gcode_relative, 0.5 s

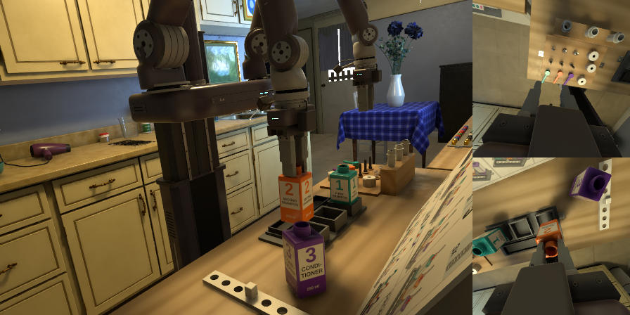R 375 -130 170, -1 -1 -100, -7 -100 1, 26. L 313 405 227, 0 0 -100, 2 -100 0, 40. Base. Camera 715 -634 347, -69 69 -23, 72 68 -11

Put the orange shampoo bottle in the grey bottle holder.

T1 G91 G1 X17.9 Y87.3 Z-7.9 A-0.3 B-0.1 C-3.0 S19.9
T2 G91 G1 X-0.1 Y0.4 Z-0.1
